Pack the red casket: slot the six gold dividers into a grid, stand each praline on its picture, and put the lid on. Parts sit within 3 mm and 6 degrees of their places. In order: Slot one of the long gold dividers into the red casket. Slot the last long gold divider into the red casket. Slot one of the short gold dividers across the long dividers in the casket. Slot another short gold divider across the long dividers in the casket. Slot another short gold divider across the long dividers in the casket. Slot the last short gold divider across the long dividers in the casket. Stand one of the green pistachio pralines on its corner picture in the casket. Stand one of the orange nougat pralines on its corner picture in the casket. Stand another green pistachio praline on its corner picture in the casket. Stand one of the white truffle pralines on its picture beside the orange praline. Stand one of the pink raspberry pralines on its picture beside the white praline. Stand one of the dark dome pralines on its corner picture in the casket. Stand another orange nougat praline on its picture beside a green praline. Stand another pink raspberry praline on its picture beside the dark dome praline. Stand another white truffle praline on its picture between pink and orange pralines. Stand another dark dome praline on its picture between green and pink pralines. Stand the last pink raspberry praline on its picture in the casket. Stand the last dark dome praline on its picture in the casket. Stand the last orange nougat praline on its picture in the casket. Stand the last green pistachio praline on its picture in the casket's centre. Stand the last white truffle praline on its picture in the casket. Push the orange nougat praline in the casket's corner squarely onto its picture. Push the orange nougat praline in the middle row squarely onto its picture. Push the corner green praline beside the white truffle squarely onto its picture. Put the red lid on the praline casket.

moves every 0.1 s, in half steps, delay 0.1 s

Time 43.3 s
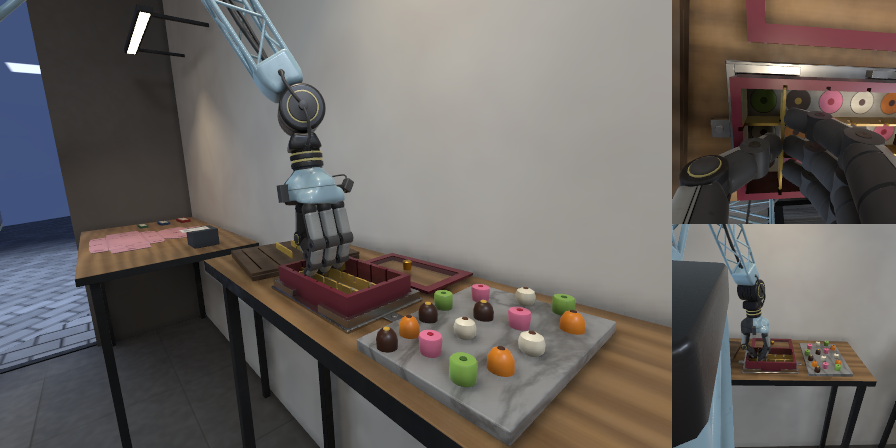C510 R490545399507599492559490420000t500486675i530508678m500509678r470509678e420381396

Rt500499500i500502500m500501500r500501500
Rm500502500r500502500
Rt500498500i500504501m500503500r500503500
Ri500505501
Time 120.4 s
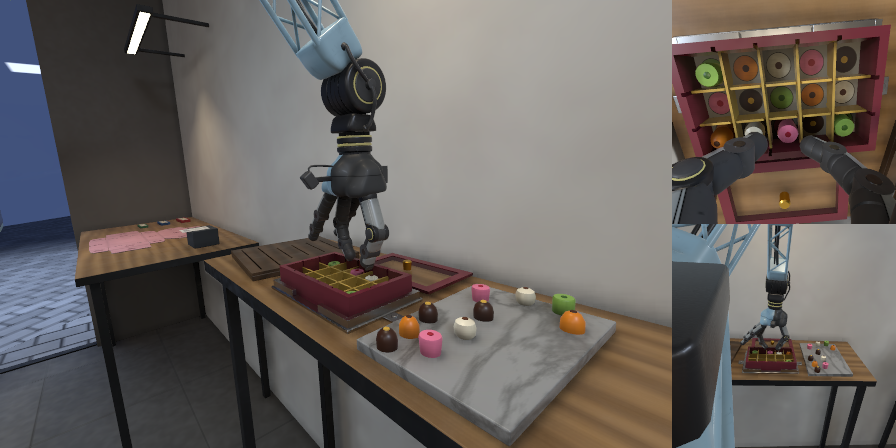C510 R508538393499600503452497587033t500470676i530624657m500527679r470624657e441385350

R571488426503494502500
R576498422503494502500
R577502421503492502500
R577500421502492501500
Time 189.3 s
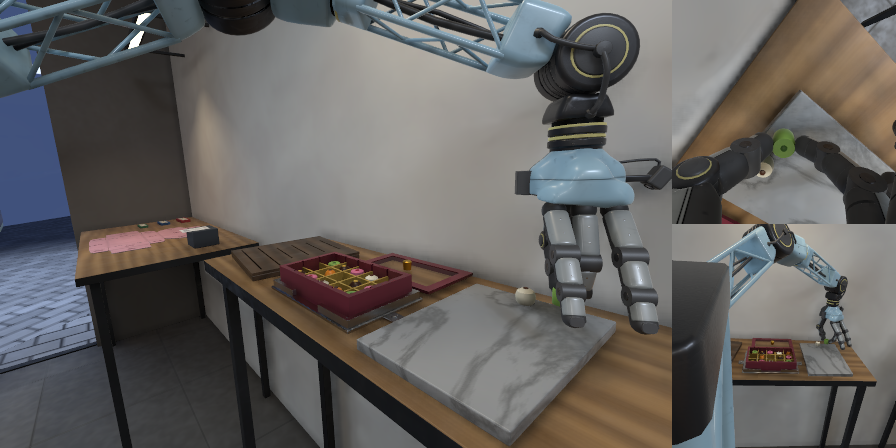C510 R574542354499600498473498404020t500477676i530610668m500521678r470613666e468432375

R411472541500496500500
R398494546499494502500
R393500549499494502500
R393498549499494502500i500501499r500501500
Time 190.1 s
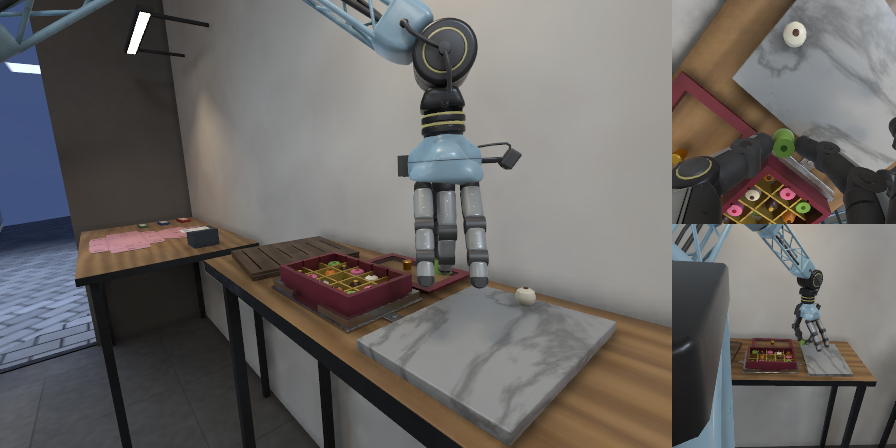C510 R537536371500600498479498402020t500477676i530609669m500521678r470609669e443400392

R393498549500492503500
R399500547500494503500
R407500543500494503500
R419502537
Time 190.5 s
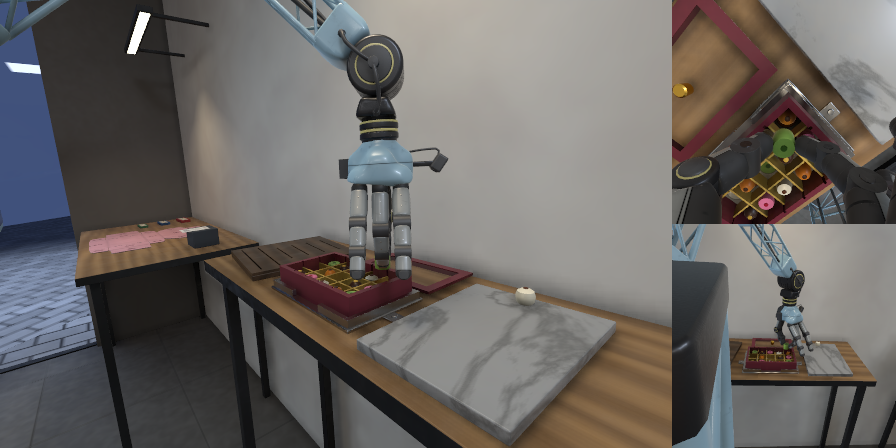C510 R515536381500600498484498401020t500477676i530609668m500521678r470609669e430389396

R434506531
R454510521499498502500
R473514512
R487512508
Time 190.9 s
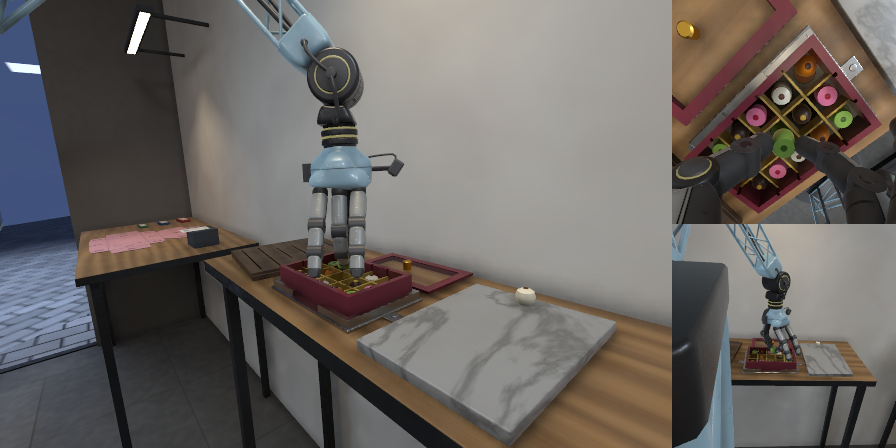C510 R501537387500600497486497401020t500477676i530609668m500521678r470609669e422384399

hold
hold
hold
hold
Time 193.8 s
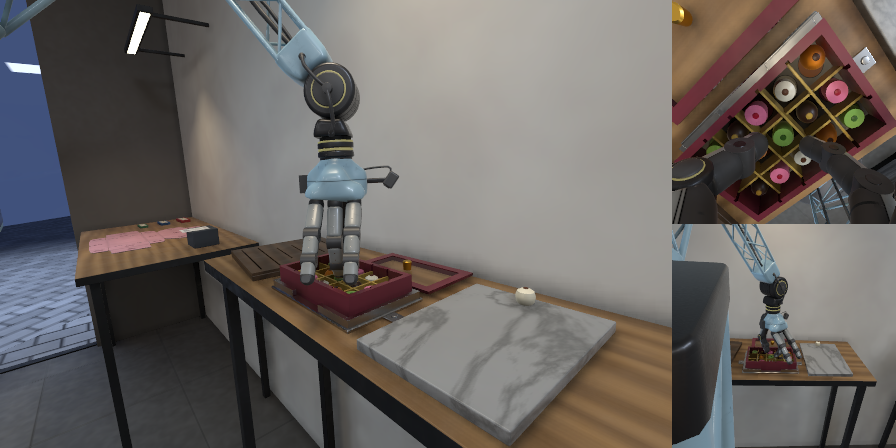C510 R500540388499600497486497401032t500471676i530624657m500526678r470624657e423385400

R584482468
R600492460
R604498458
R607500458
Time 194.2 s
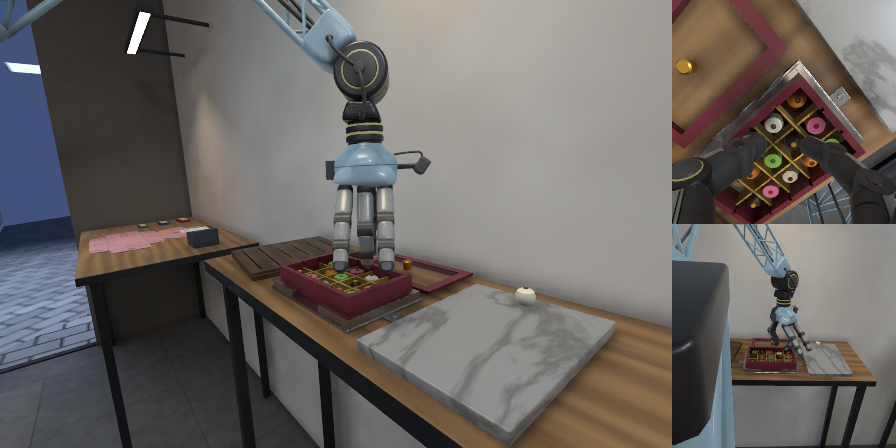C510 R515536382499600497486497401033t500470676i530624657m500527678r470624657e430389397

R607500458
R607500458
R604500458
R606500460500500497500
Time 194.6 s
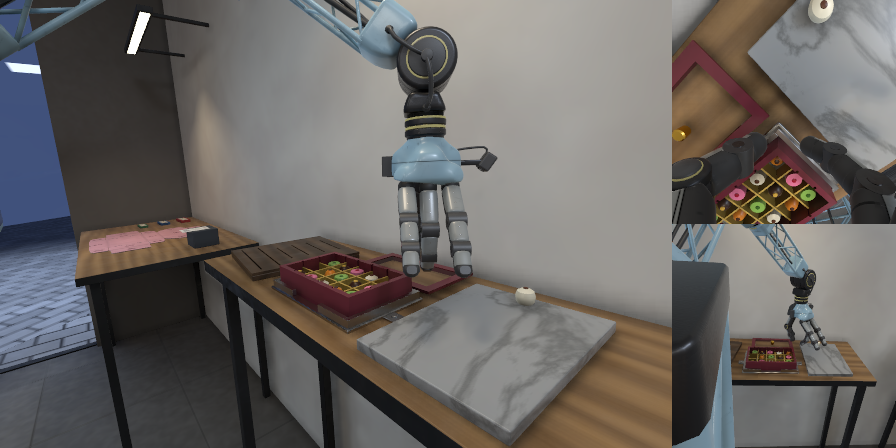C510 R536536374498600497486497401033t500470676i530624657m500527678r470624657e443400392

R600500460
R592500464
R577506471
R562514477
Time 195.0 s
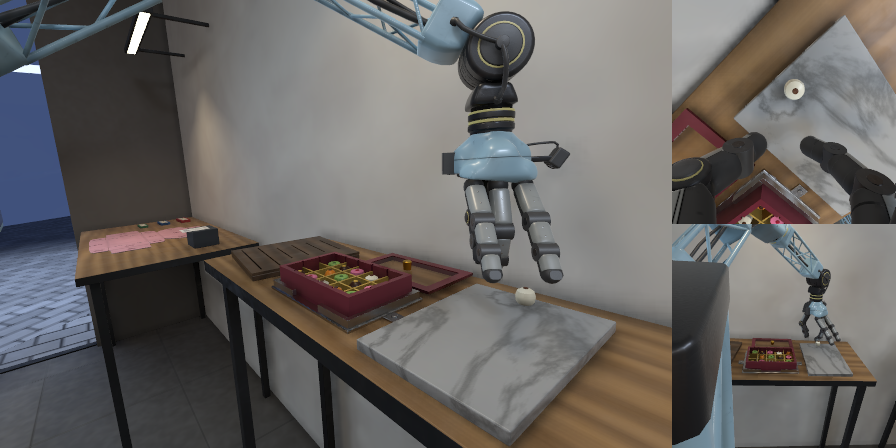C510 R556536366498600496486496401033t500470676i530624657m500527678r470624657e455413386

R542518484
R524518491
R510512497
R503506500
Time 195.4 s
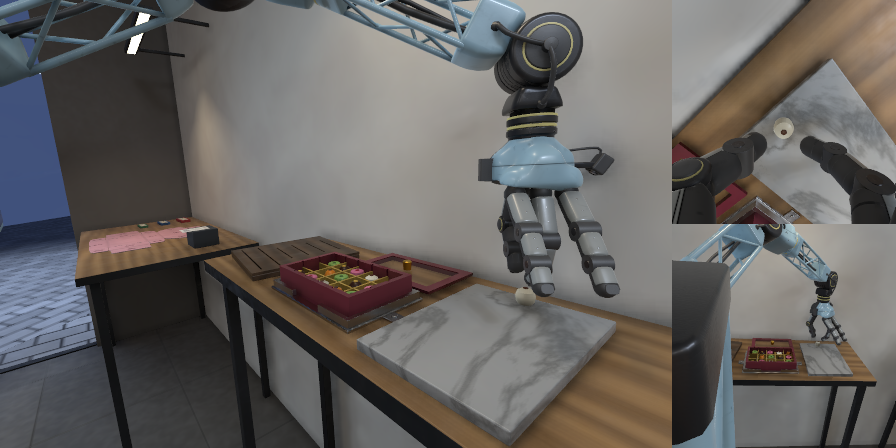C510 R566539362499600497486497401033t500470676i530624657m500527678r470624657e462423381

hold
hold
R500506500
R500514500
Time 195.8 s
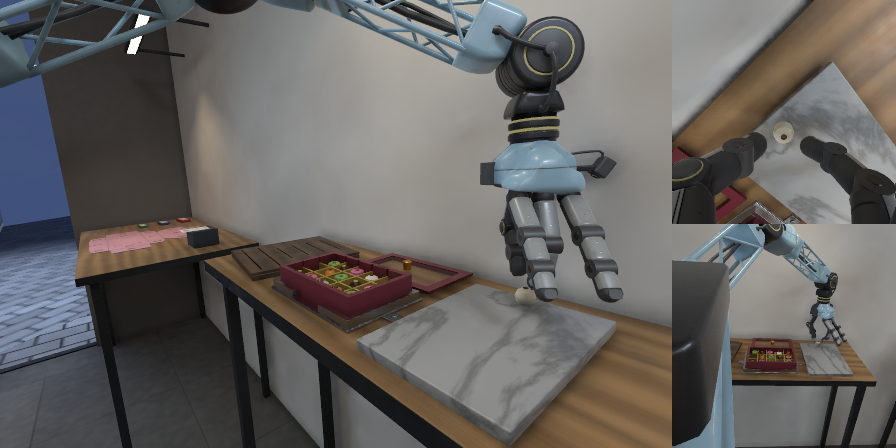C510 R567540362499600497486497401033t500470676i530624657m500527678r470624657e462423381

R500522500
R498524499
R498520499
R500514500t500501500m500499500
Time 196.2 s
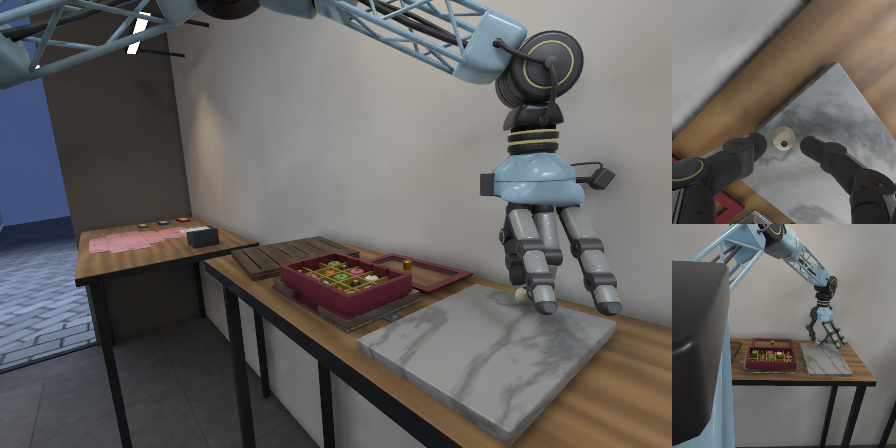C510 R566544362499600497486497401033t500470676i530624657m500527678r470624657e463425381

R500508500t500504500m500496500
R500506500
Rt500504500m500496500
Rt500504500m500496500
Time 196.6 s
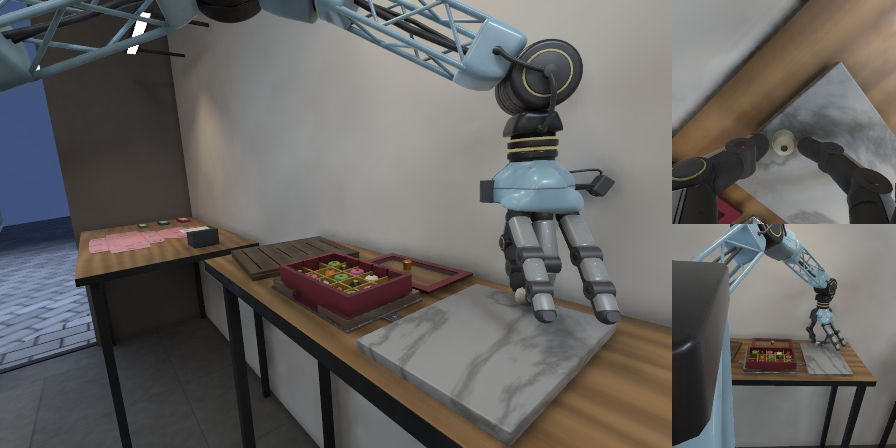C510 R566546362499600497486497401027t500473676i530624657m500524678r470624657e464426381

Rt500504500m500496500
Rt500504500m500496500
Rt500504500m500495500
Rt500501500m500498499
Rt500503499i500495505m500494498r500495504
R500492500t500502499i500493506m500495498r500493506
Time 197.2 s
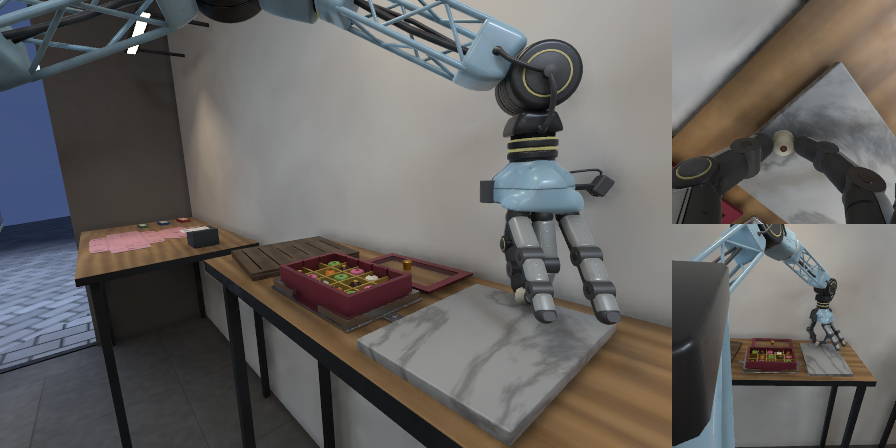C510 R567546362500600497486497401020t500477676i530624657m500520678r470624657e464426381

R500478500t500504499i500493506m500494499r500493506
R488458506500498500500i500494505r500493505
R471444516500494500500i500494505r500492506
R446450529500482500500t500503499i500495503m500495498r500493505
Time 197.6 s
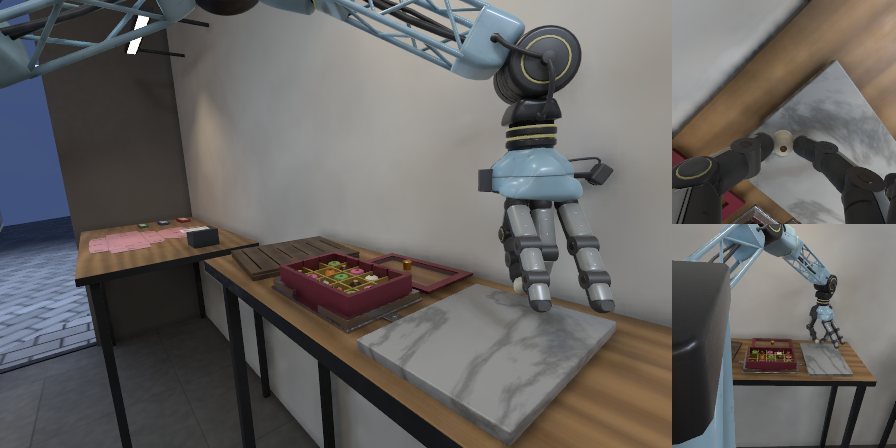C510 R565541362500600497487497401018t500477676i530617664m500519678r470615664e462424381

R423472542500464500500i500499500r500495504
R406492552499442502500
R399500554499424502500
R400500553499410502500
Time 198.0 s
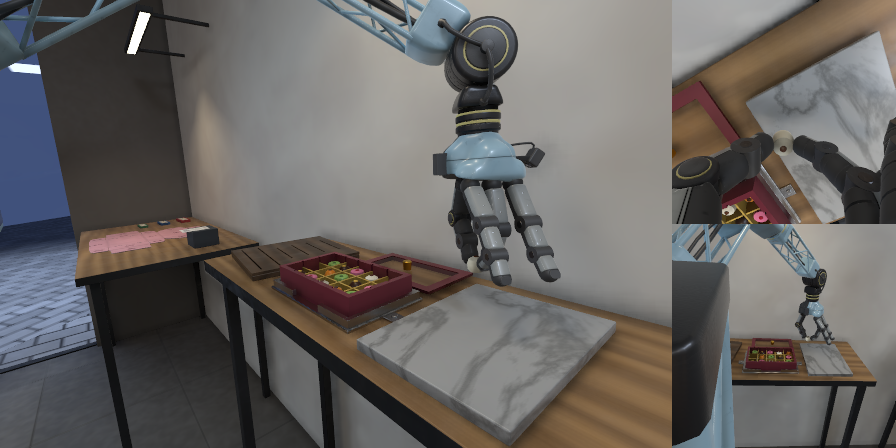C510 R549536371501600497517497402018t500477676i530610669m500519678r470610669e452408386

R400500553500404500500
R401498551500402500500
R400498553500402503500
R401498551500402503500
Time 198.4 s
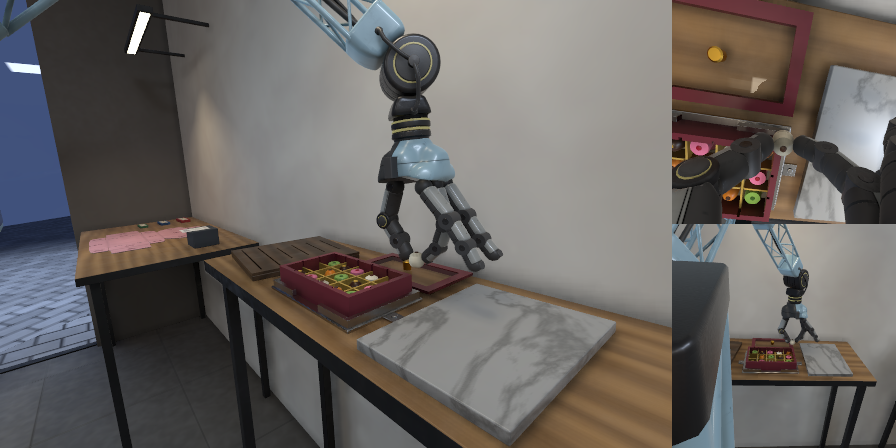C510 R529536382504600498575496434018t500477676i530609669m500519678r470609669e440392384

R401500551500404503500
R401500551500404500500
R403500552500404500500
R407500550500412503500
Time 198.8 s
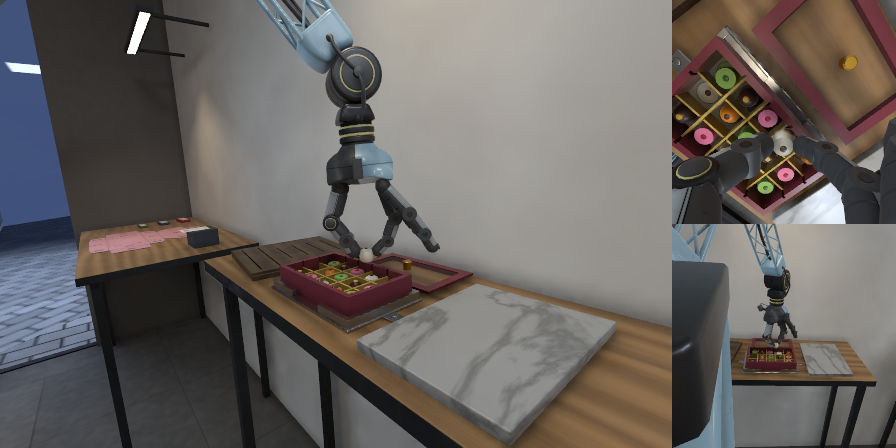C510 R509536393505600500600495497018t500477676i530609669m500519678r470609669e431381379

R413498545500426503500
R427502537500444503500
R443506529499466502500
R460512520499484502500
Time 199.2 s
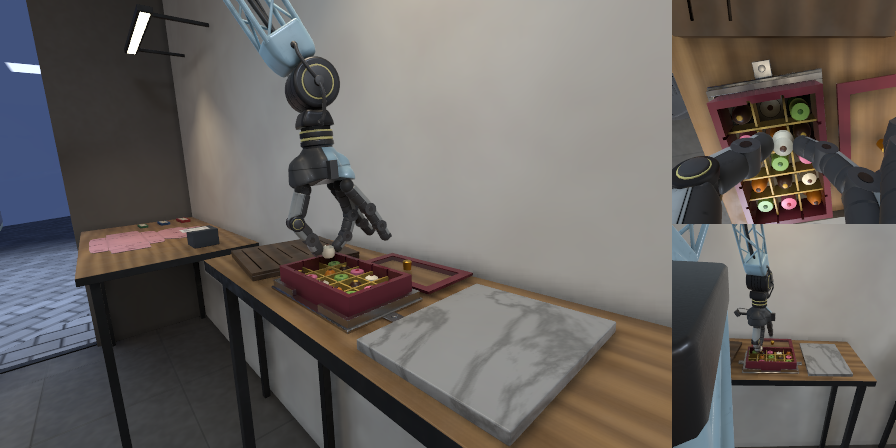C510 R493536401504600501589496545018t500477676i530609669m500519678r470609669e424375375

R476514515
R490512507502500501500
hold
hold
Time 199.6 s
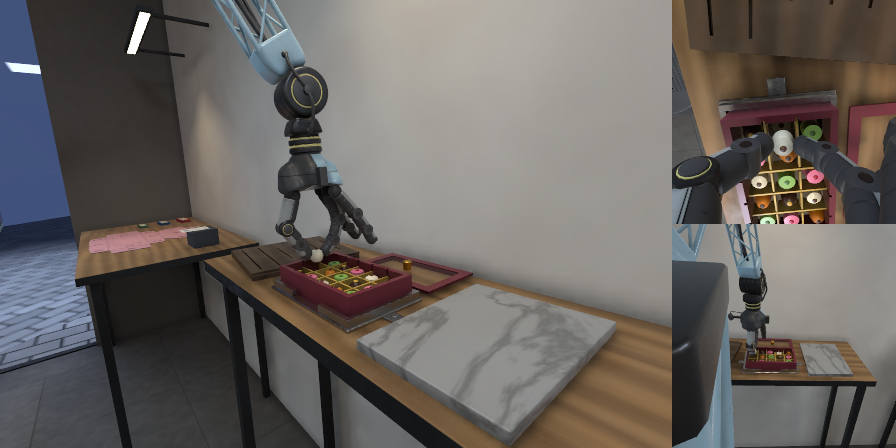C510 R488538404503600502588496548018t500477676i530609669m500519678r470609669e423375377

hold
hold
R500506500
R499510502
R499516502
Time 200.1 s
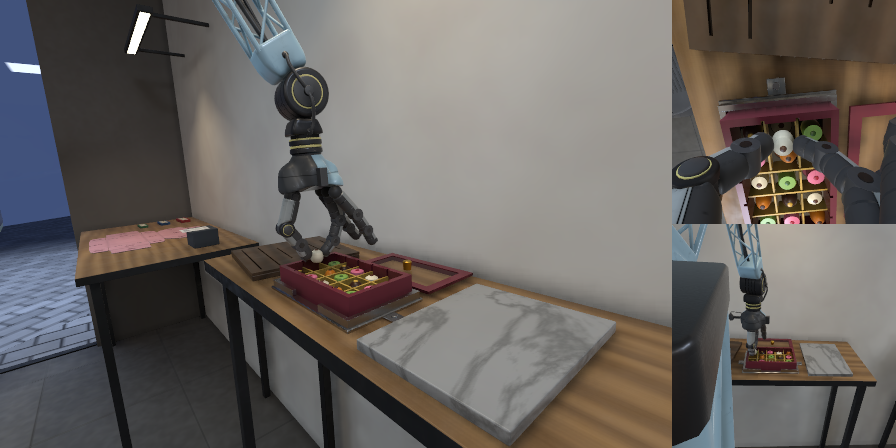C510 R488539404503600502588497548018t500477676i530609669m500519678r470609669e424375377

R500516500
R500512500
R500506500t500502499i500505496m500497499
Rt500501500i500502499m500499500
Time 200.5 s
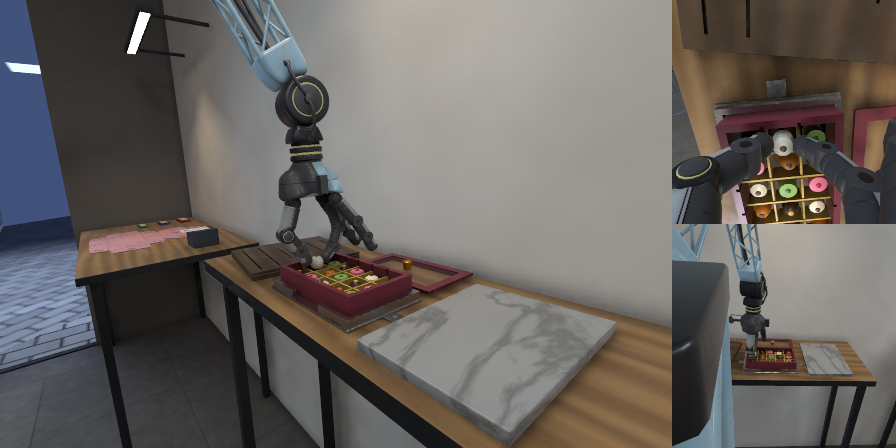C510 R488542404503600502588497548018t500477676i530609669m500519678r470609669e425377378

Rt500499500i500501500m500501500
hold
R500500500t500499500m500501500
Rt500499500
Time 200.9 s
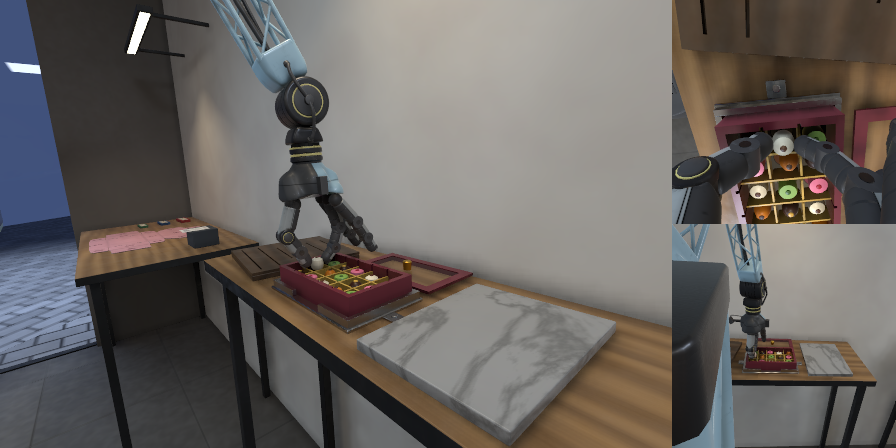C510 R488542404503600502588497548021t500476676i530610669m500520678r470609669e426377378

Rt500497500m500503500
Ri500507495m500504500r500506496
Rr500511492
Rr500512491
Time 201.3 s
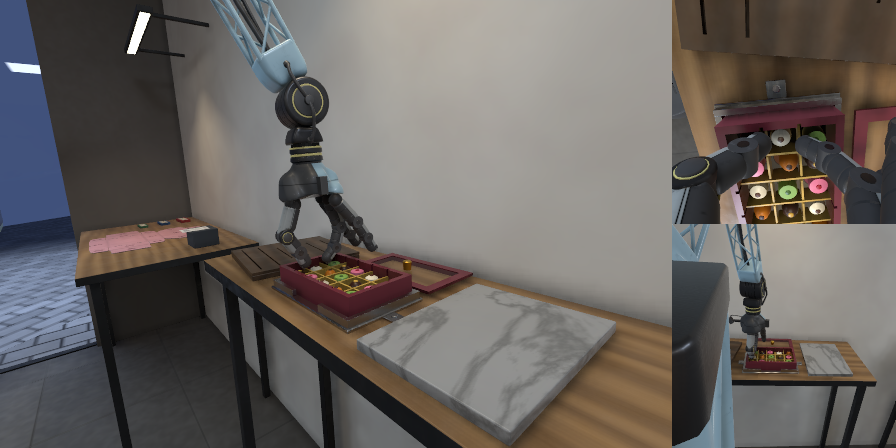C510 R488542404503600502588497548025t500474676i530610669m500523678r470610668e426377378

Ri500506495r500509493
Ri500506495r500505495
Rr500503497
Ri500505496r500503497
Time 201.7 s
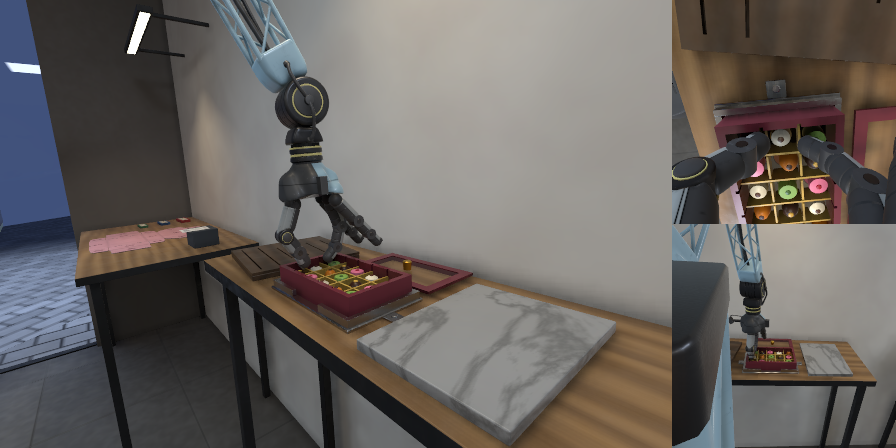C510 R488542404503600502588497548028t500473676i530616664m500525678r470622659e426377378

Ri500505496
Ri500505496
R500498500i500505496r500505496
R500496500
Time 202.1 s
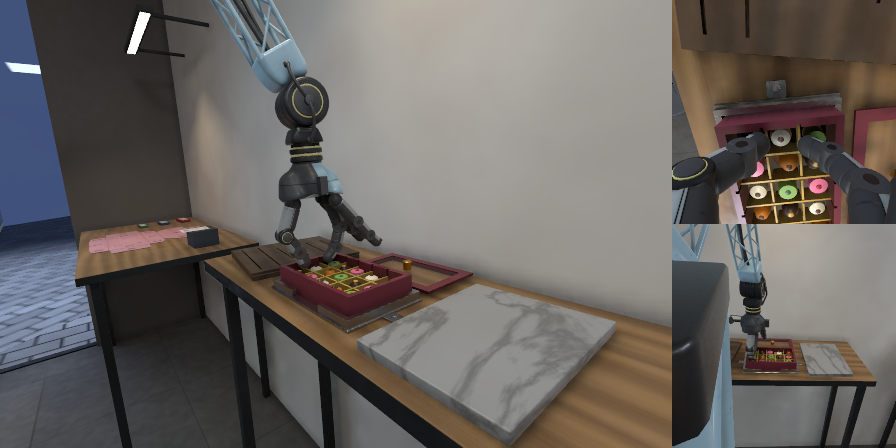C510 R488542404503600502588497548028t500473676i530621660m500525678r470621660e426377378

R500490500t500497500m500503500r500503497
R501484498t500494500i500502498m500506500
R502478497500498500500t500491500m500509500
R504474495t500489500m500511500
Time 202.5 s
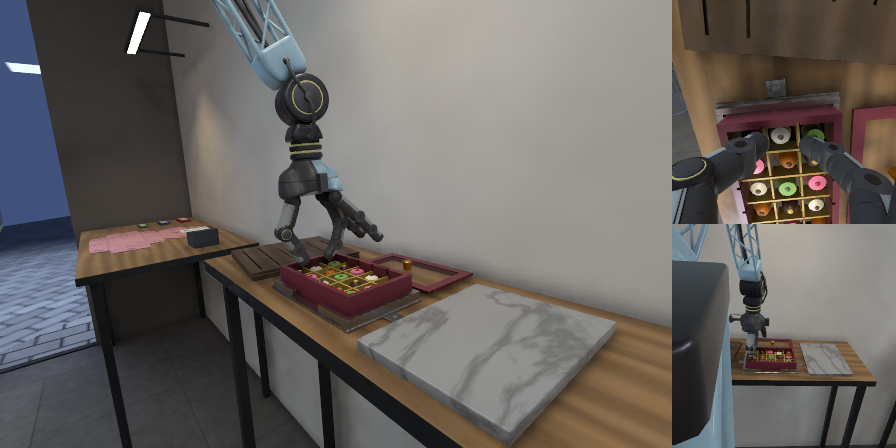C510 R488540404503600502588497548033t500471676i530623659m500527678r470625657e424376377

R507472490500488500500t500488500m500512500
R514470485501472498500t500488500m500512500
R521470478502448497500t500488500m500512500
R525476474504428498500t500487500m500511500
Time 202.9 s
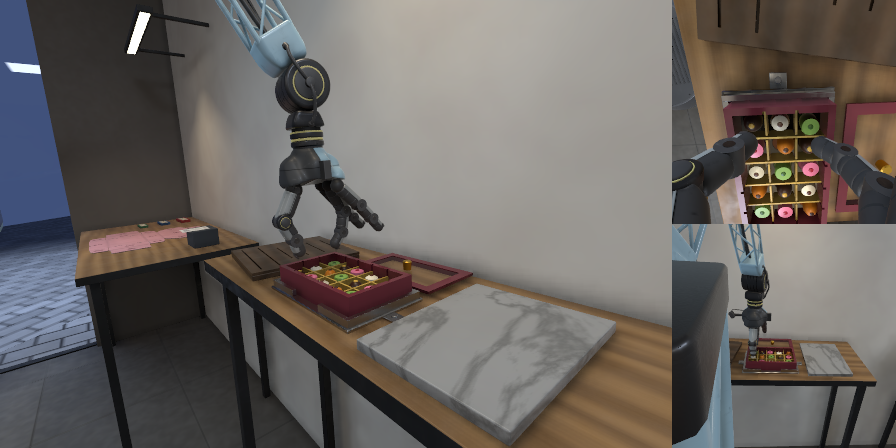C510 R490535402503600502583496556058t500459676i530623659m500540679r470625656e422373373

R524480471504416498500t500487500m500511500
R524484471504412498500t500487499m500512499
R522486474507412498500t500488499m500512499
R521490476506412499500t500488500m500512500
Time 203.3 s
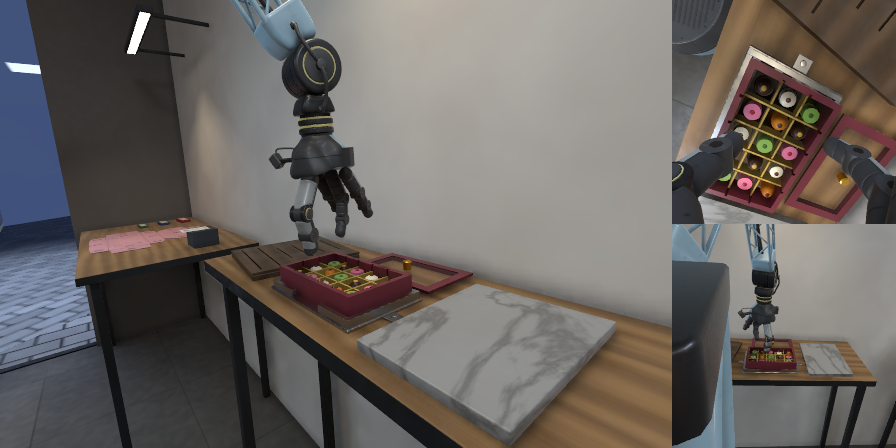C510 R495530397503600506540493591086t500444676i530623659m500554679r470625656e425373360

R522490477507412500500t500487500m500512500
R520490480506410502500t500487500m500511500
R520490480506410502500t500487500m500511500
R516492482506424502500m500511500
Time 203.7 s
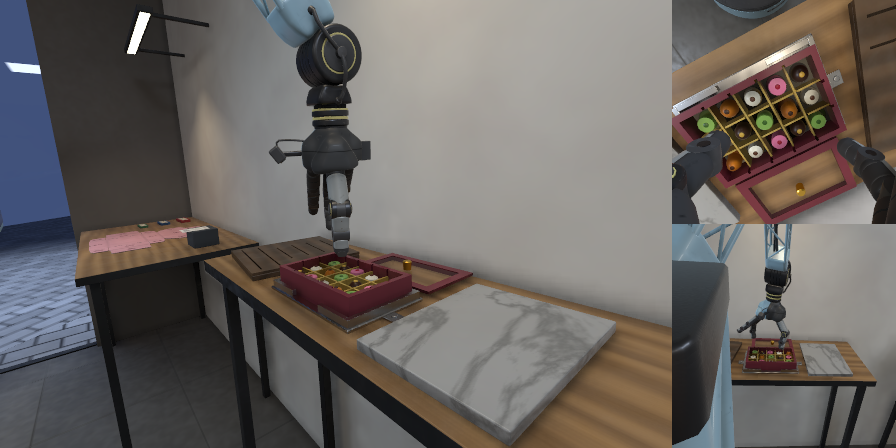C510 R499528392497599511479489597115t500430676i530623659m500569678r470625656e431376345

R516492485504446501500t500489500m500511500
R512494487502470501500t500489500m500511500
R511494488t500487500m500511500
R509496492
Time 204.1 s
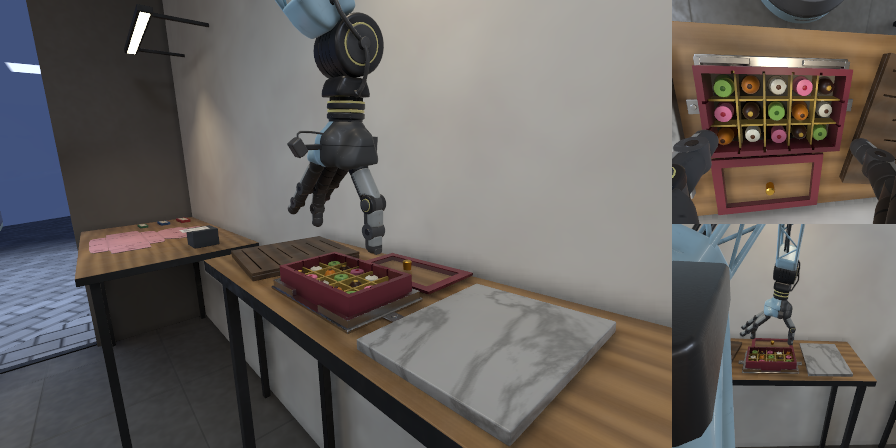C510 R502526389492599511441486580142t500417676i530623659m500583678r470625656e435380336

R508496493t500494500
R504496495500500500500m500501500
R502498497
hold
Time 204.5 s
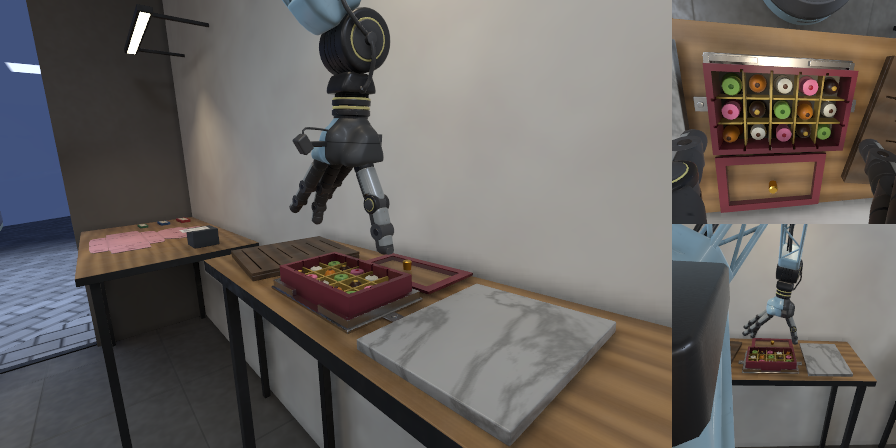C510 R504525387492599511441486579152t500407676i530623659m500590678r470625656e435380335

hold
hold
R501512508
R506526519
R510542533
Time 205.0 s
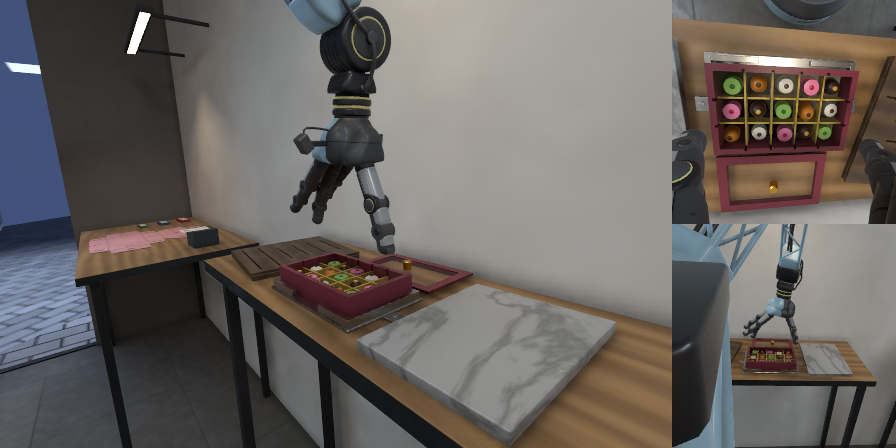C510 R504526388492599511441486579152t500407676i530623659m500591678r470625656e436380335

R514548541
R512546537
R510538527
R503528512
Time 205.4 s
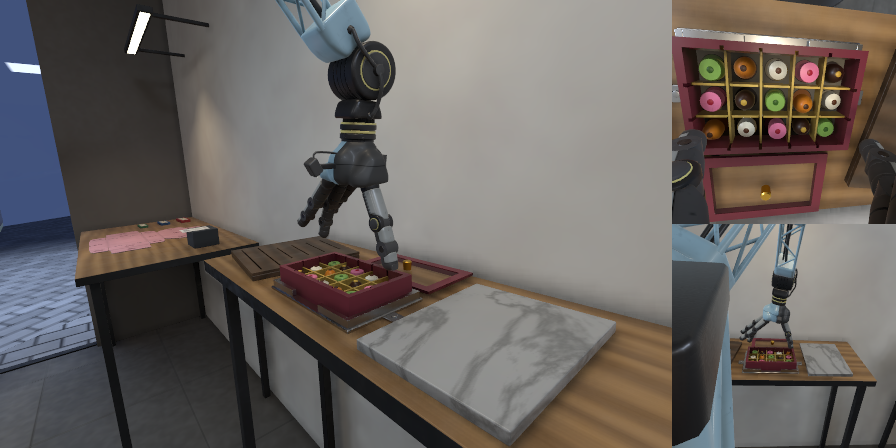C510 R506535395491599511441486579152t500407676i530623659m500591678r470625656e443387340

R501520506
R500512500
R500508500
R496504499
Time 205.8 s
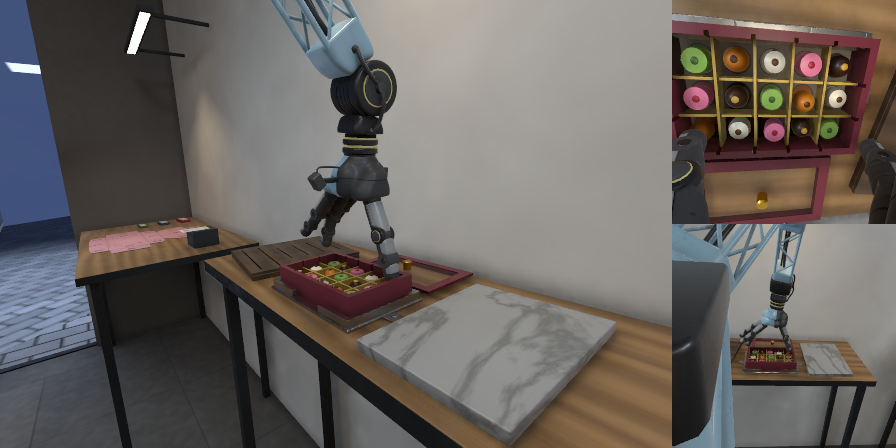C510 R507540396492599511441486579152t500407676i530623659m500591678r470625656e445390341

R493502500
R490502500
R492500501t500501500
R494496501
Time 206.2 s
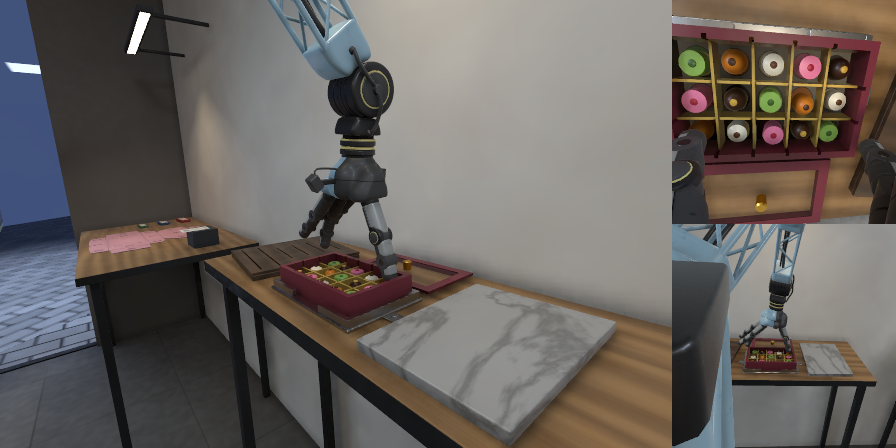C510 R506540396492599511440487579152t500407676i530623659m500591678r470625656e445389342

R496492499
R486490489
R471488478
R451492465
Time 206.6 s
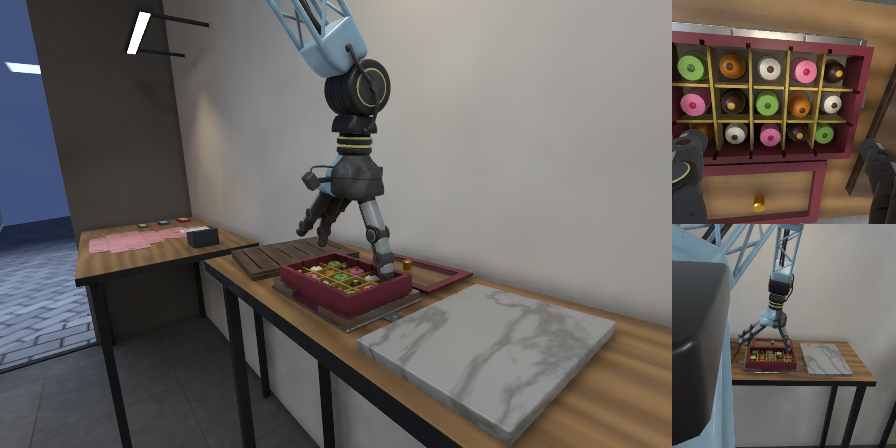C510 R504539396492599511440486579152t500408676i530623659m500591678r470625656e444388341

R437496457t500499500
R443502459
R458502469
R478508483
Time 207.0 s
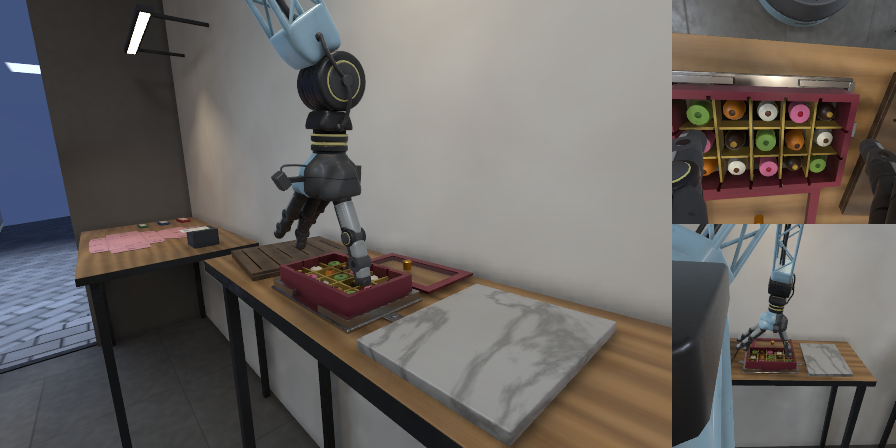C510 R493538388492599511440486579152t500407676i530623659m500591678r470625656e437382337

R492510494
R499512502
R502510501
hold
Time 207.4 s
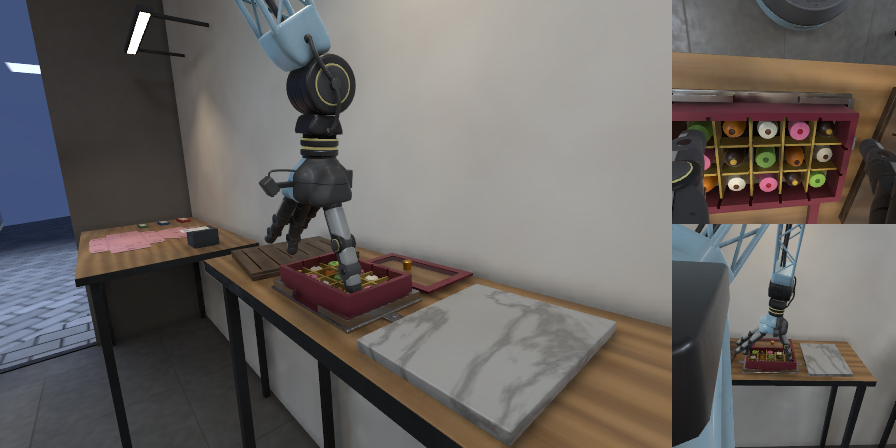C510 R490540386492599511441486579152t500407676i530623659m500591678r470625656e437381336

R498502496t500501500
hold
R498500496
R498496499
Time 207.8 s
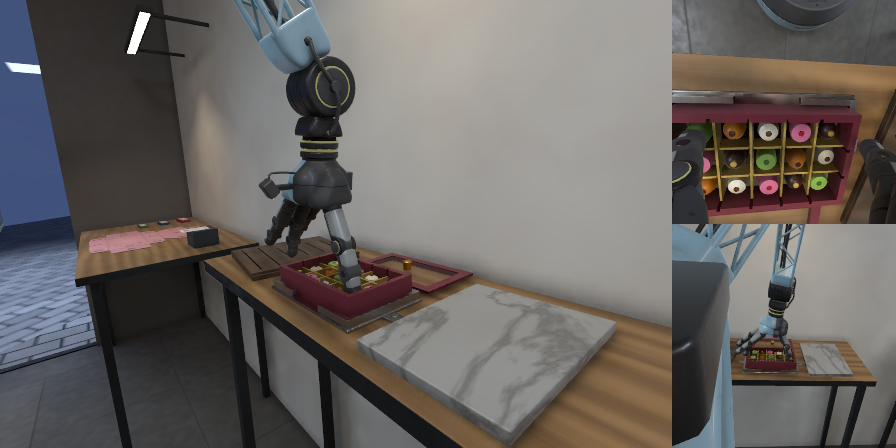C510 R490540386492599511440487579152t500407676i530623659m500591678r470625656e437381336

R499492502
R502488514
R505488534
R509492564
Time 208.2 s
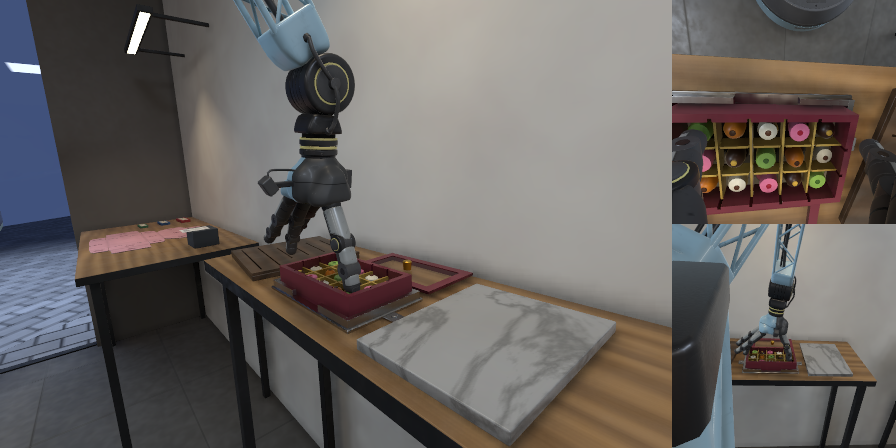C510 R490539386492599511441486579152t500407676i530623659m500591678r470625656e436381336

R511498586
R514500598
R512500594
R509500574
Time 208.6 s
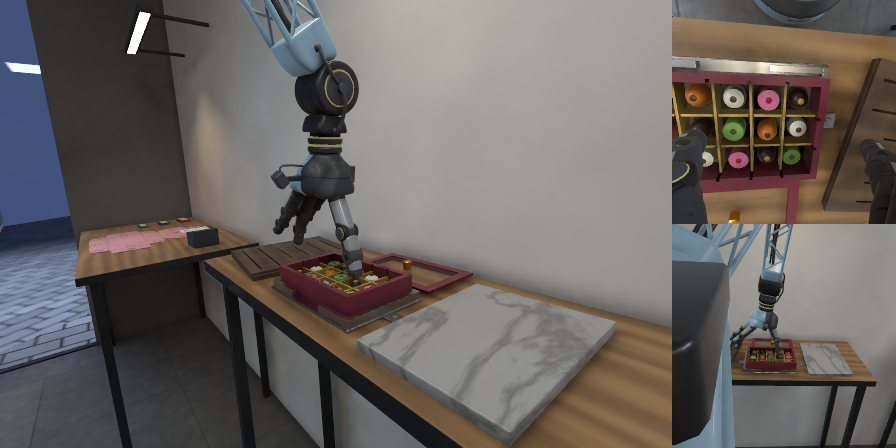C510 R492538402492599511441486579152t500408676i530623659m500591678r470625656e439383345

R506500552
R504506525
R503512510
R500514500
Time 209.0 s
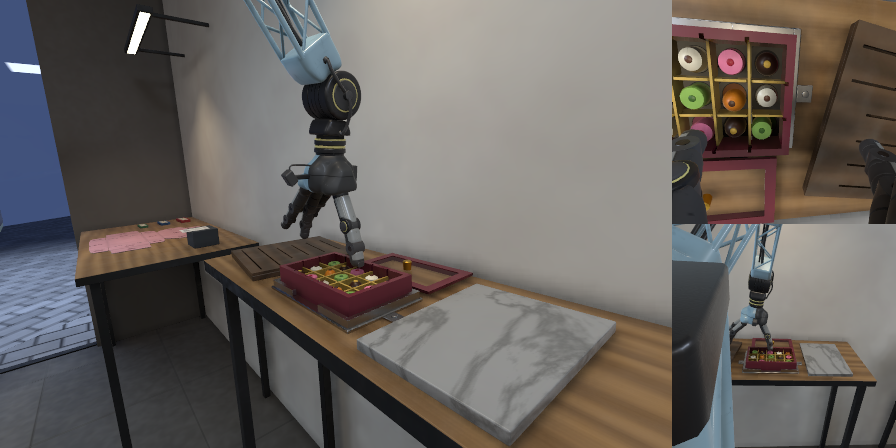C510 R494538413492599511441486579152t500408676i530623659m500591678r470625656e442386352

R498508499
R500504497
R500502497
R501502496
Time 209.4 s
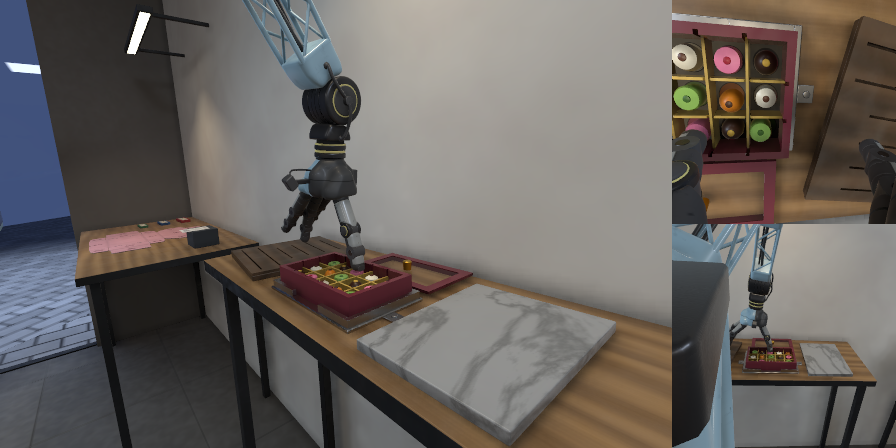C510 R494540414492599511440486579152t500407676i530623659m500591678r470625656e442387352

R499500494
R500496497
R496492499
R476488505
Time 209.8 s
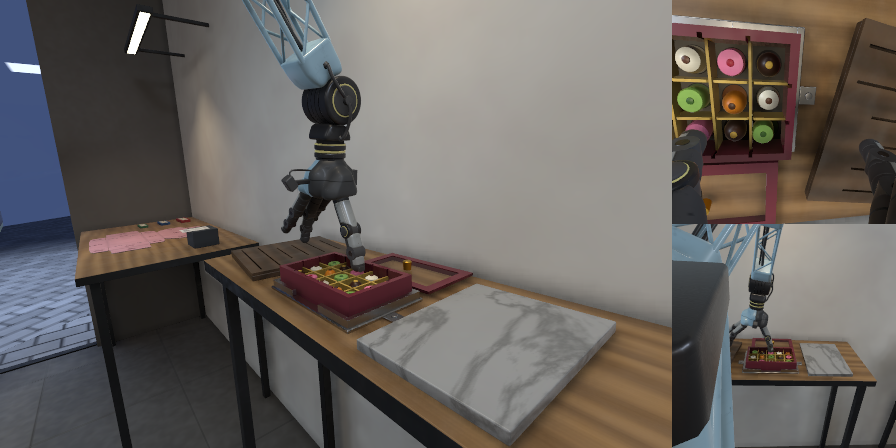C510 R494540413492599511440487579152t500407676i530623659m500591678r470625656e442386352

R453486509
R440490513
R443496512
R464506508
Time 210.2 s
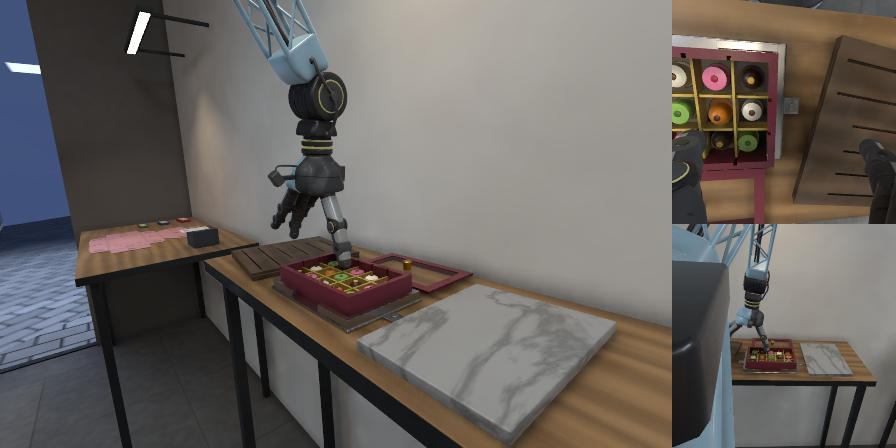C510 R486538414492599511441486579152t500407676i530623659m500591678r470625656e438382352

R485512504
R499514502
R501510498
R500504497
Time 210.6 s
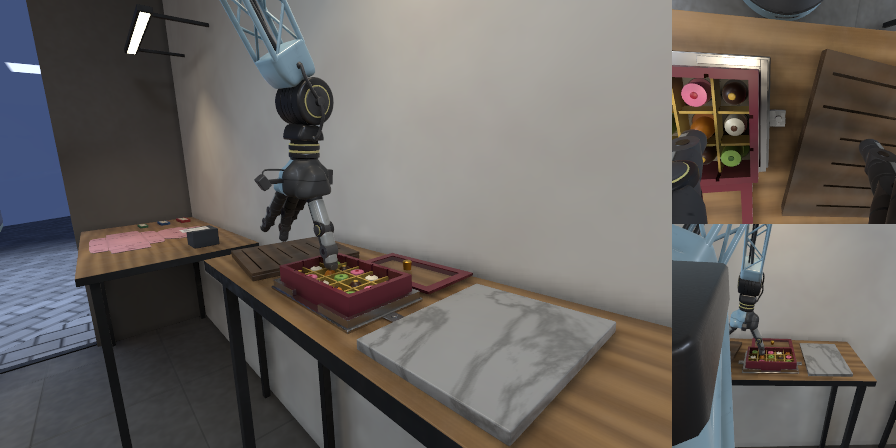C510 R482540415492599511441486579152t500407676i530623659m500591678r470625656e437382354

R495502496
hold
hold
hold
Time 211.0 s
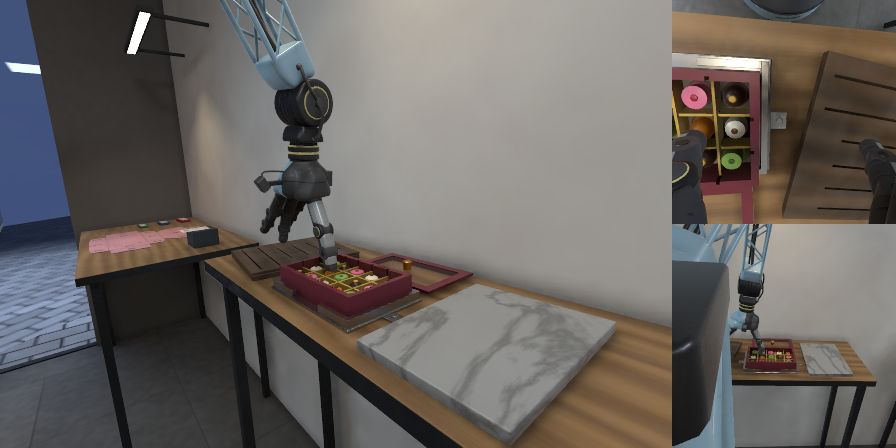C510 R481540415492599511440487579152t500407676i530623659m500591678r470625656e437381354

R498500499
R497500498
R497496498
R499492502
R506488522
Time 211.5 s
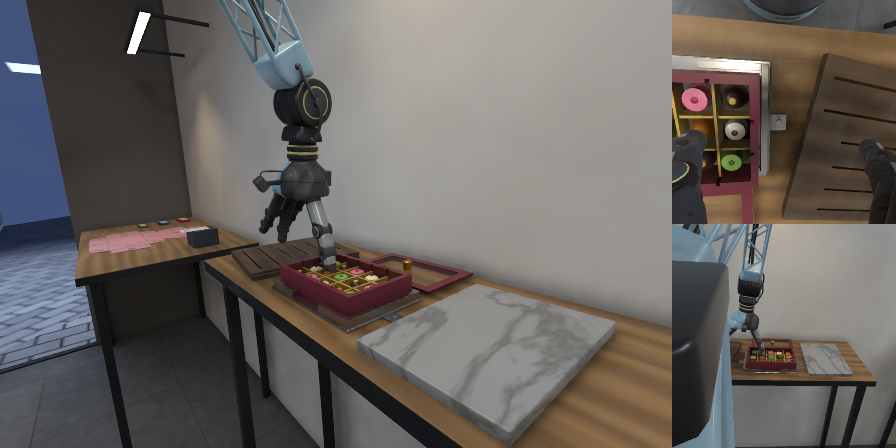C510 R481540414492599511440487579152t500407676i530623659m500591678r470625656e437381354

R509490544
R513494560
R512500557
R508506536
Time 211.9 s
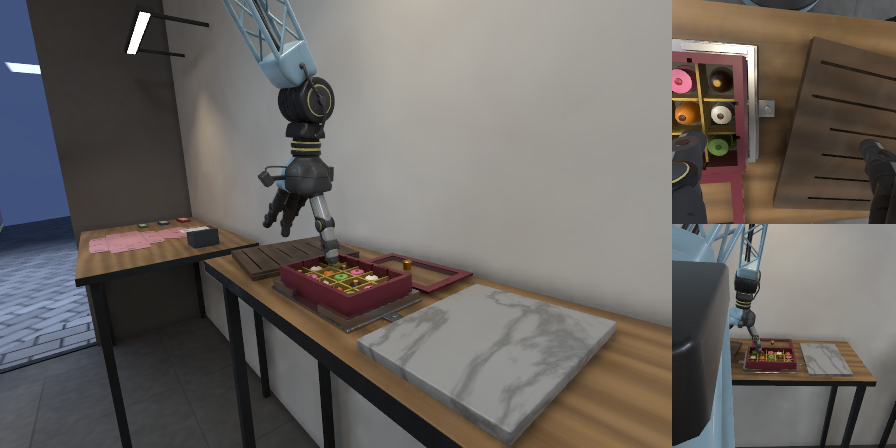C510 R482538422492599511441486579152t500407676i530623659m500591678r470625656e437382357

R503512512
R502512501
R501508498
R499506502
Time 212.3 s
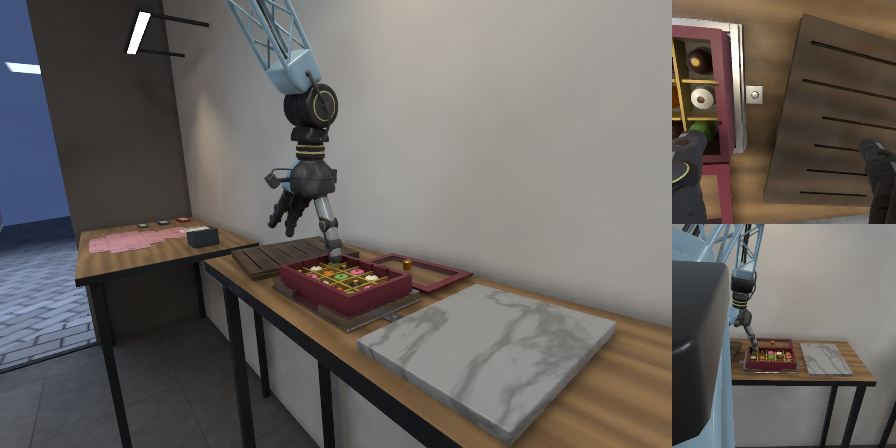C510 R483540426491599511441486579152t500407676i530623659m500591678r470625656e439385360

R496502505
R495502506
R495500506
R496496505
